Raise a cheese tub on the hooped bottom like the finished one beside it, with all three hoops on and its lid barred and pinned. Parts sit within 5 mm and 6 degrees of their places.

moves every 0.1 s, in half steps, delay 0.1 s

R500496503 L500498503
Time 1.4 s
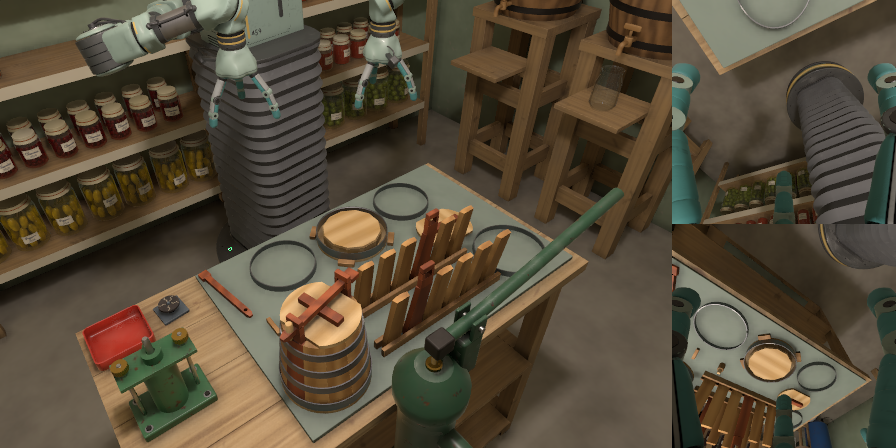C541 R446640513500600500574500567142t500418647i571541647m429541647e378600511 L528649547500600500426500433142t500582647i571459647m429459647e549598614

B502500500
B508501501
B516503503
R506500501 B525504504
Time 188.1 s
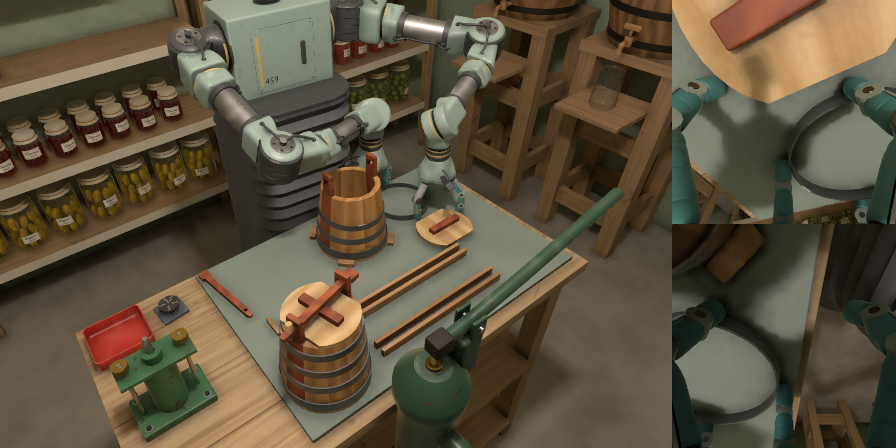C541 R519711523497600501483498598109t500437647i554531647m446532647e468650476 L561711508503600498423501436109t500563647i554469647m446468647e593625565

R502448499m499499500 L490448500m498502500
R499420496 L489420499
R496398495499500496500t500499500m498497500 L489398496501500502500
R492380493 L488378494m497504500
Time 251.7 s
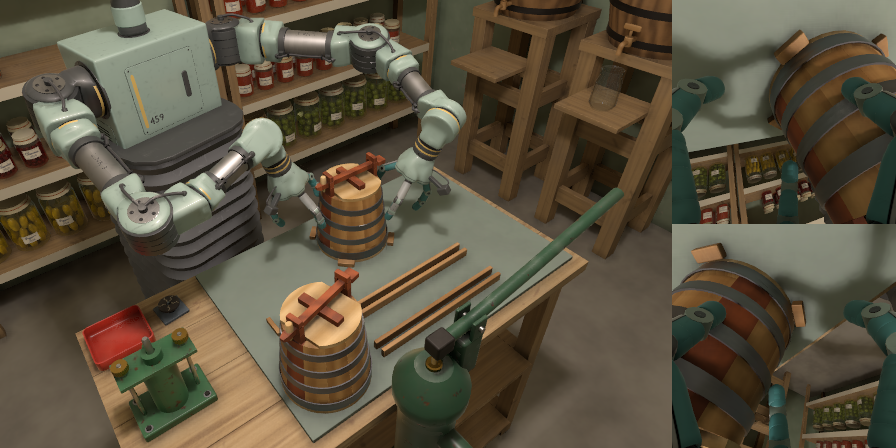C541 R479690478529595514437507578109t500438646i555532647m442524646e415645418 L533692488459591501472489405109t500561646i554468647m442474646e519619545

Rt500499500m503507500 Lm503495500
Rm502504500
hold
R497504500 L497502500
R494512499498500497500 L499510498498500497500
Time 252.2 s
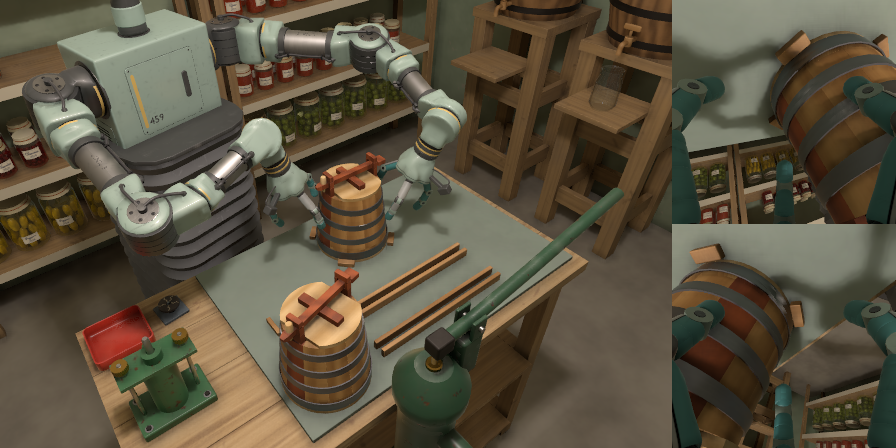C541 R479690478529595514437507578110t500437647i555532647m445531647e415645418 L533692488459591501472489405110t500563646i554468647m445469646e519619545

R493526498496500495500 L502522499495500497500
R490538497492500493500 L504532499492500493500
R489546496491500492500 L506538501489500493500
R489548496489500493500e489520499 L506538501491500492500
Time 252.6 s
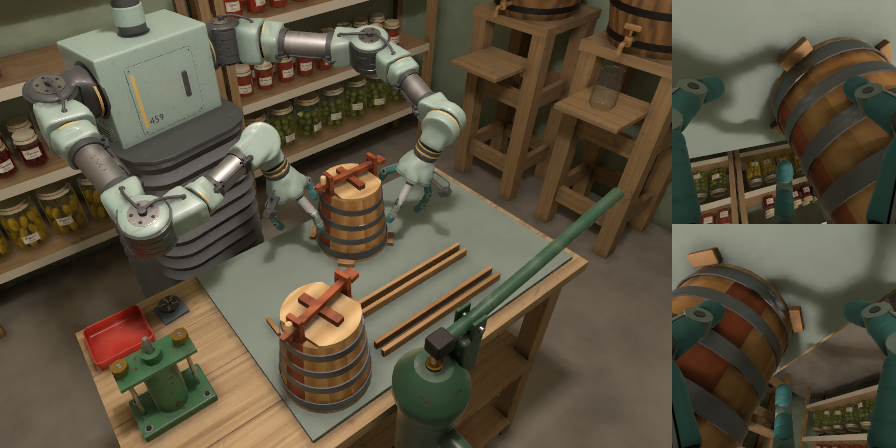C541 R479694477531594512438510577110t500437647i555532647m445531647e414648418 L534695488461592499472487405110t500563646i554468647m445469646e519621546

R489542496492500493500e492510496 L506532501492500493500
R492530496493500495500e496498495 L502524499493500495500
hold
L497504500
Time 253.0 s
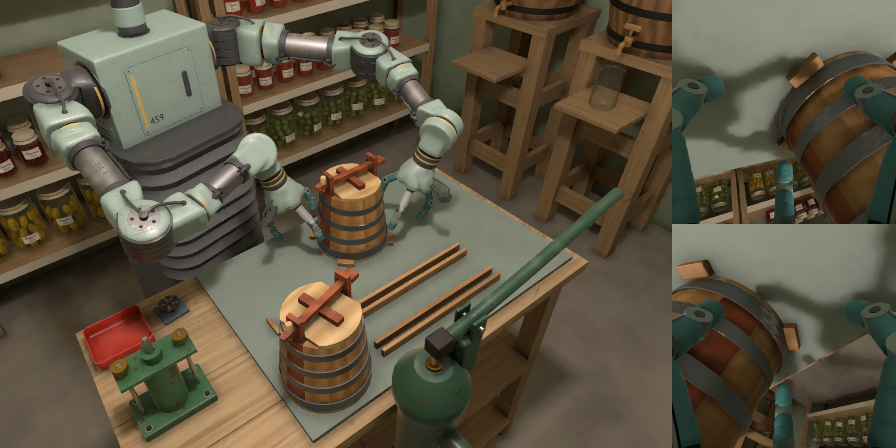C541 R478700477534594508438516577110t500437647i555532647m445531647e413649418 L535701488464593495471484406110t500563646i554468647m445469646e519624547

hold
hold
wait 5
R501498502 L492496499
R504498502 L487496500
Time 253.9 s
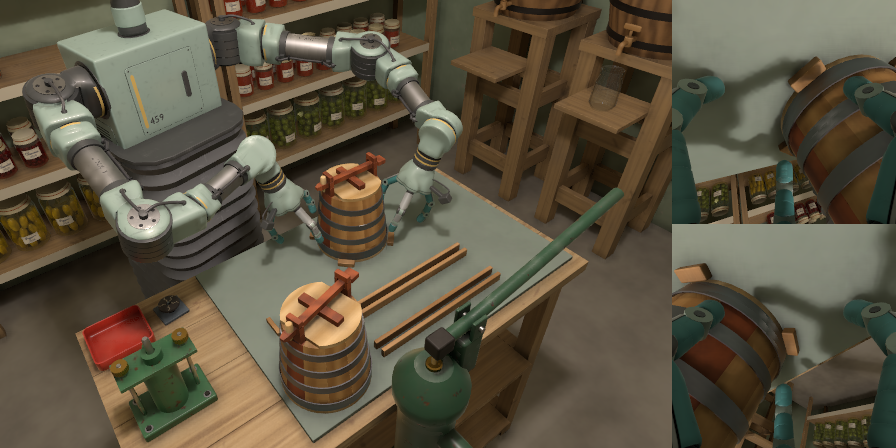C541 R477701476534594508438516577110t500437647i555532647m445531647e413648418 L536701488464593494471483406110t500563646i554468647m445469646e519624548

R512498503 L480496498
R517498505500498497500 L478498497
R519498505 L475498497
R518498504 L475498497
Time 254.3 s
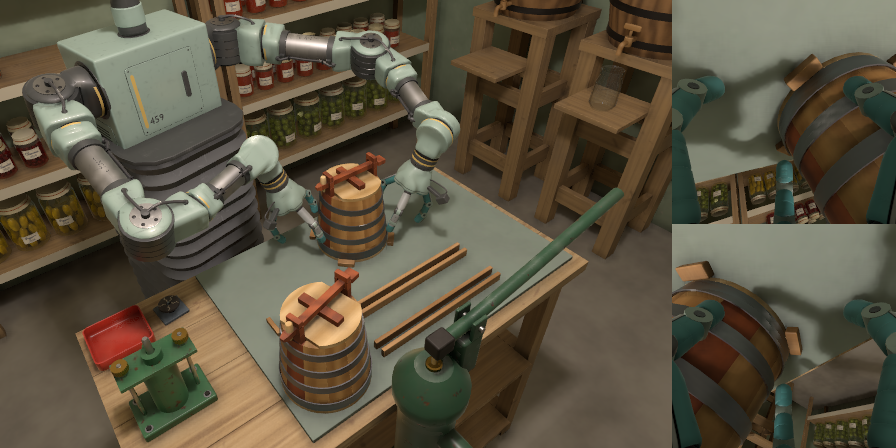C541 R479701477534594508438516577110t500437647i555532647m445531647e414648419 L534701487464593494471483406110t500563646i554468647m445469646e520624548

R515498503 L478496497
R512498503500500500500 L480496498
R510496503
R508494504503500500500 L483496498501502502500
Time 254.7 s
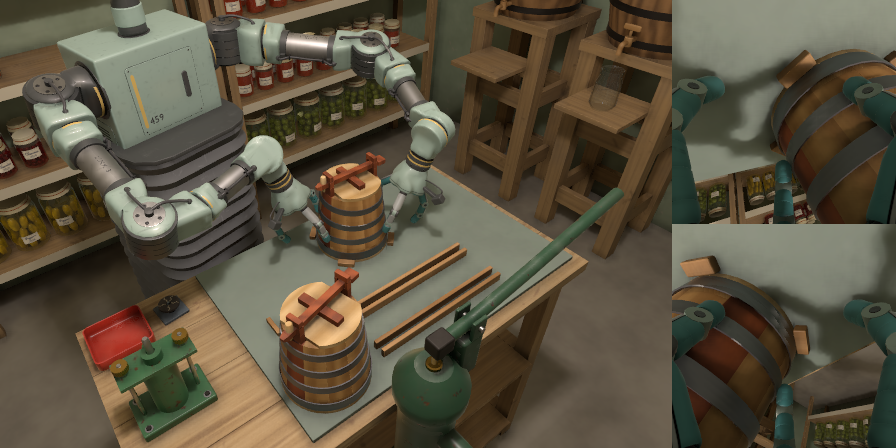C541 R482701477535593508438517577109t500438646i555532647m446533647e415649420 L532701487465593494471483406109t500562646i554468647m446468646e520624550

R508492504504498502500 L485496497504504505500
R508488504505498503500m498497500 L486496498507504505500m498503501
R507486502505496503500m497496500 L486496498508504507500t500502501m497503501
R505484503507496502500t500498501 L486494498m497504501
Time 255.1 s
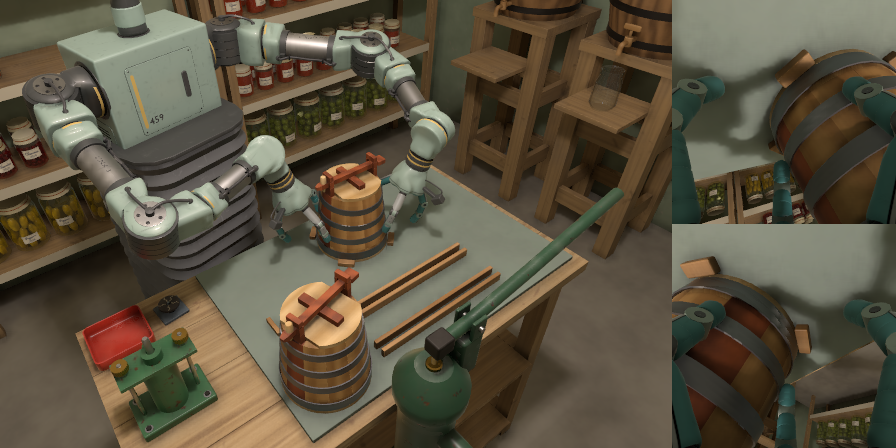C541 R482701477533594509439514578109t500438646i555532647m448534647e415648420 L531701487464593495472485405109t500562646i554468647m447466647e520624548

R505484503507496502500m496495500 L486494498508504507500t500502500
R505484503507496502500m496494500 Lm497505500
R505486503507496502500t500498500m496494500 L486494498506504508500
R507486502m496494500 L486494498505504506500t500502500
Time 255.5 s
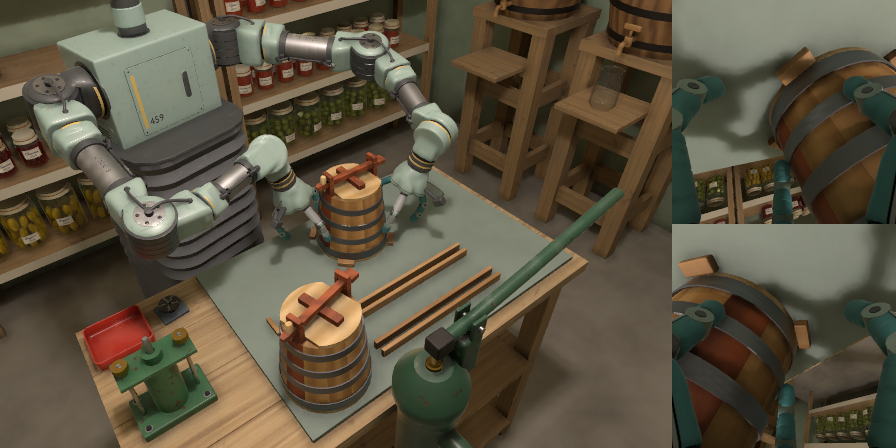C541 R482700477531594512438510578110t500437647i555532647m447534647e415648420 L531701487462592498472487405110t500563647i554468647m446466647e519624546

Rm496493500 Lm497506500
R507490502502496499500 Lm496506499
Rt500499499m495493499
hold
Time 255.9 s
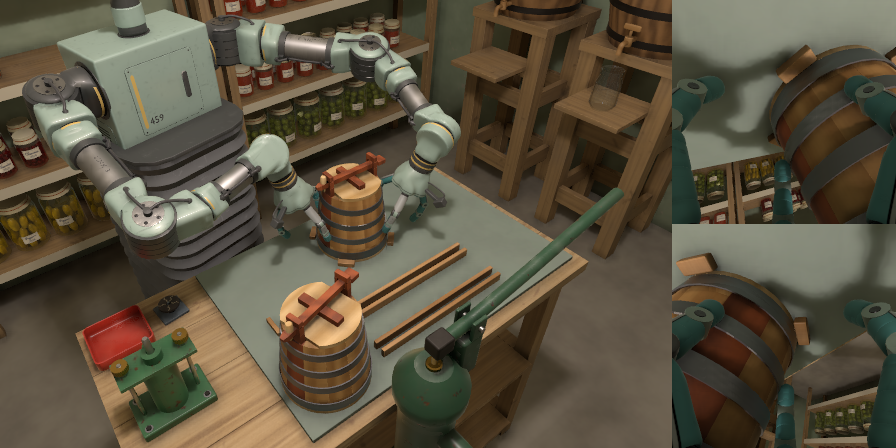C541 R482699477529595514438507578110t500437647i555532647m447533647e415648419 L531700487460592500473488405110t500564647i554468647m446467647e519624544

Rm495492499
R505494503500498497500 Lm496506500
Rm495492500 Lt500500499
Rm495491500
Lm496507500
Rt500501501
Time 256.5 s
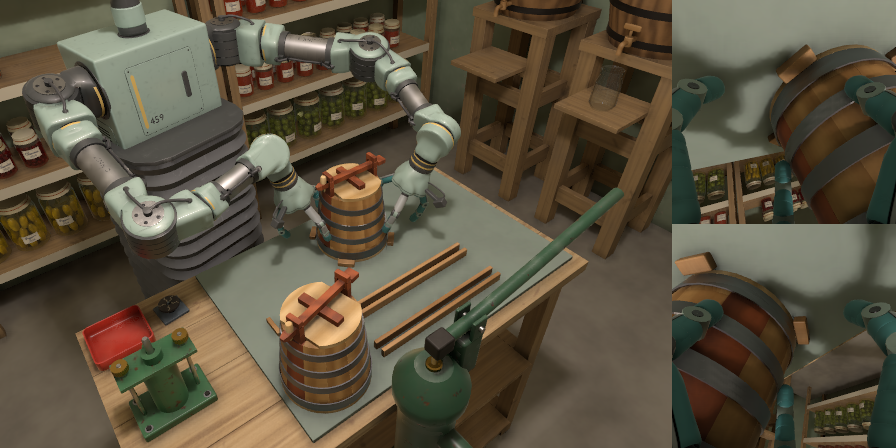C541 R482699477529595515438507578111t500436646i555532647m446533646e415648420 L531700487460592501472489405111t500564646i554468647m446467646e519624544

R504494502 L486496498t500499501
R501494502m494491501 L489498499
R498496501m494490500 L490498500501502502500
R498498501 L490502500m497508500
R498502501t500502500 L490504500
R500504500 L490506500t500498501
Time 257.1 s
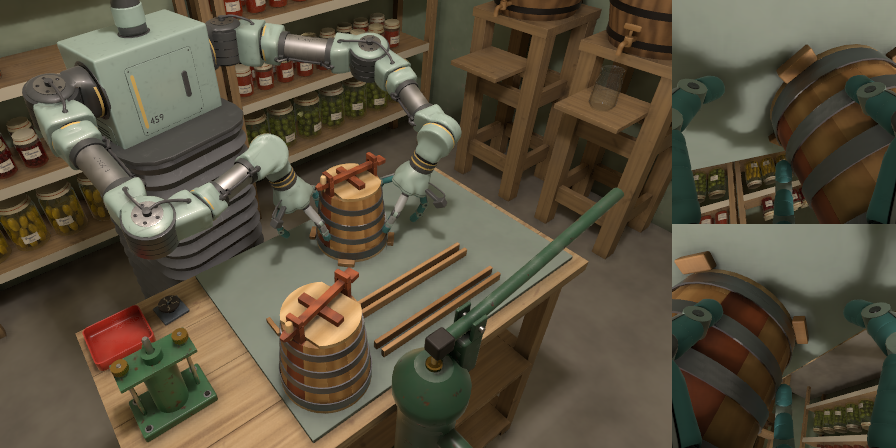C541 R481699477529595515437507577111t500435647i555532647m445531647e415648419 L532700487460592501472489405111t500564646i554468647m445468647e519624544

Rt500503500 Lm497507500
Rm496493500 Lt500497501
R500502500t500504500 L493504501m497506500
R487502503m497493500 L503502508t500496501
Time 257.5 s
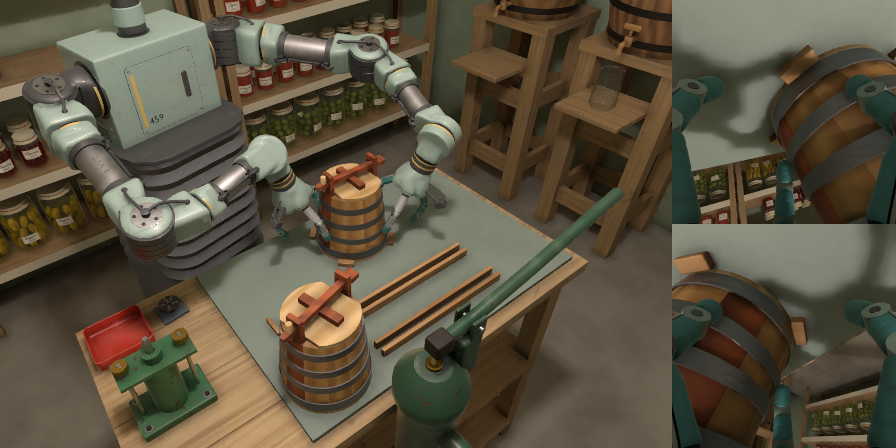C541 R481699477530594515437508577112t500435646i555532647m444530646e414648419 L532701487460591501472488405111t500565647i554468647m445469647e519624543

R474500506t500504500m498493500 L514502514t500496500m498506500
R471500505m499494500 L515500516t500495500
Rm499495500 L512498511
Rt500499500m503504500 Lt500501500m502496500
